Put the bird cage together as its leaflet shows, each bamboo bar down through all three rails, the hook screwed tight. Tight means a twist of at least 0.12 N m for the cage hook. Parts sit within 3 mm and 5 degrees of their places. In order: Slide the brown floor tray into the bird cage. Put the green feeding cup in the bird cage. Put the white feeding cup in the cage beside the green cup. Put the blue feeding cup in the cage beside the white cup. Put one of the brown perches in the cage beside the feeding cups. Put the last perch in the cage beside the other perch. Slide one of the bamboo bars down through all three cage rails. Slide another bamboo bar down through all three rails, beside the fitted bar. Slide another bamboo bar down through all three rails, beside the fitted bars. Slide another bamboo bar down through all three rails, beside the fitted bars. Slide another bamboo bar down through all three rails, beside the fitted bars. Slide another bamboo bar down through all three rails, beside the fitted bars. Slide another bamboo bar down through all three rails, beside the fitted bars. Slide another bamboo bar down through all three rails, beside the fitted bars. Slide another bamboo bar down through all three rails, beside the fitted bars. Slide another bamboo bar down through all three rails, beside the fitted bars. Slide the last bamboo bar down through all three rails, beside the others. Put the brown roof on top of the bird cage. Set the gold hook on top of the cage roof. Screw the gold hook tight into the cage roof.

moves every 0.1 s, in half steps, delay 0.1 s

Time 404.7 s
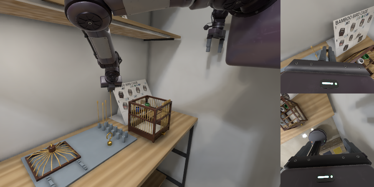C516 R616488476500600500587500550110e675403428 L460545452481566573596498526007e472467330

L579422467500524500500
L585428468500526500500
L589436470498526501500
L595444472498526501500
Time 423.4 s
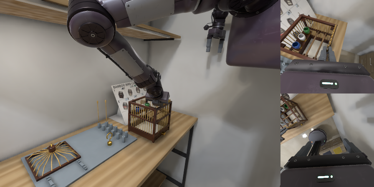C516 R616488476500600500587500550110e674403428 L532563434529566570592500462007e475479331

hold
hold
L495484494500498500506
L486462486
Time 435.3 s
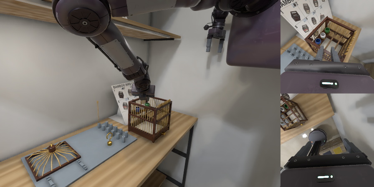C516 R616488476500600500587500550110e674403428 L504556436507566575600500491024e474474321

L403496529500466500500e498498520
L400494529501464502500e499502524
L400494529501464502500e499502527
L400494529500464500500
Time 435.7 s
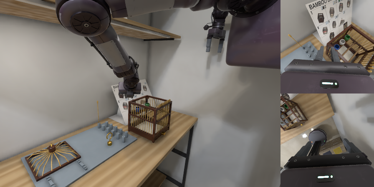C516 R616488476500600500587500550110e674403428 L481555443487566574598500518024e473474326

L400496526500464500500
L400496526500466500500
L400496526500466500500
L400494526500464500500
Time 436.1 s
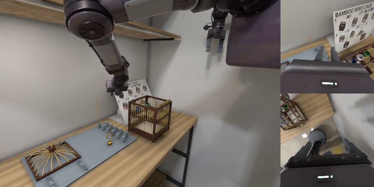C516 R616488476500600500587500550110e674403428 L459555450468566568590499543024e474476333

L408496523500466500500
L421496520500470500500
L440496515498478501500e509504547
L459494510500484503500
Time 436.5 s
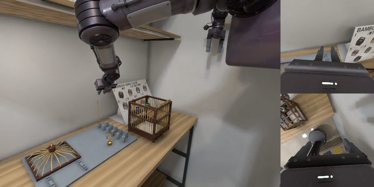C516 R616488476500600500587500550110e675403428 L440555455454567559578499562024e476478342

L477496503501490502500
hold
hold
hold
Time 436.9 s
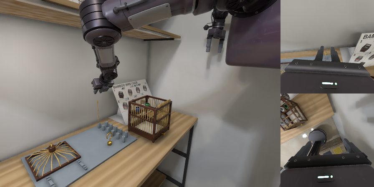C516 R616488476500600500587500550110e675403428 L437554456451566557576500565024e476478344

hold
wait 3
L503496497
hold
L502496499
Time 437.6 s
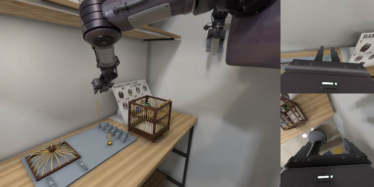C516 R616488476500600500587500550110e675403428 L437554456451566557576500565024e476478344

hold
hold
L500522500499500498500
L496544501
L496550501
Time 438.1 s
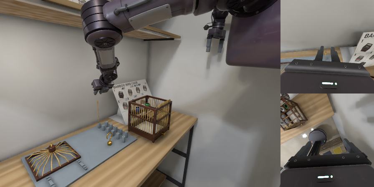C516 R616488476500600500587500550110e675403428 L437559456452567556576500565024e477480346

L496546501500500497500
L497540500
L499530498
L502516496
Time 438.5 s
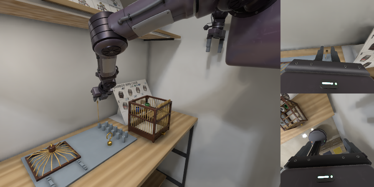C516 R616488476500600500587500550110e675403428 L436568457453568556576499565024e479484349

L502504496
hold
L502496499500500500483
hold
hold
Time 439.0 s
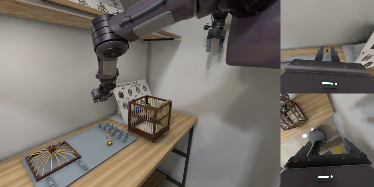C516 R616488476500600500587500550110e675403428 L436569457453568556576499565024e480485350

hold
hold
hold
L502494496
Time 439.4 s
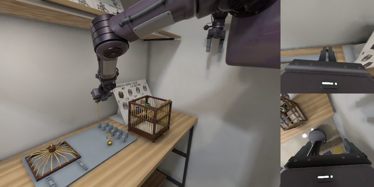C516 R616488476500600500587500550110e675403428 L436569457453568556576499565007e480485350

L502470496501500502497e493484501
L503442497501502502500
L515426493500506500500
L531424488500510500500
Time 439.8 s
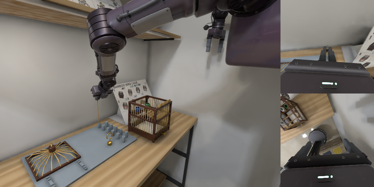C516 R616488476500600500587500550110e675402428 L436561457453567557576499564007e477480345

L559436478500520500500
L584450471500530500500
L593456466500532500500e487470446
L596458466500534500500
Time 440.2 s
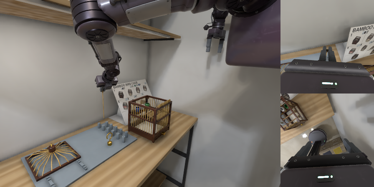C516 R616488476500600500587500550110e675403428 L451548451463567564586499550007e473473332

L598458465500534500500
L598458465500534500500
L598458465500534500500
L598458465500534500500
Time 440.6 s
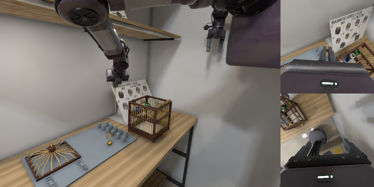C516 R616488476500600500587500550110e674403428 L471538444480567572596499527007e473468320

L598458465500534500500
L599458464502534499500
L599458464502536499500
L598458465500536500500
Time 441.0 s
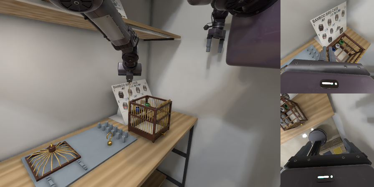C516 R616488476500600500587500550110e674403428 L493529436499566575600499502007e474464311

L598458465500534500500
L599462467500534500500
L595468475500532500500
L586476482500528500500e495492519
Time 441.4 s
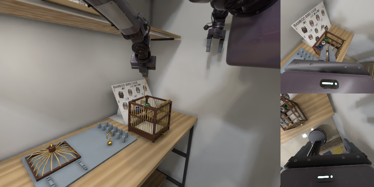C516 R616488476500600500587500550110e674403428 L514521429518566573597500476007e474462309

L569486493500522500500e493498526
L548494502500516500500e493502529
L527500501e495504519
hold
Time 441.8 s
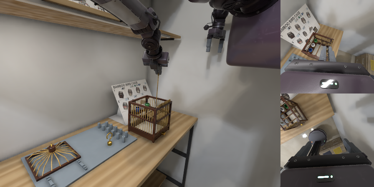C516 R616489476500600500587500550110e674403428 L527518428528566569593500462007e473462313

hold
hold
hold
hold
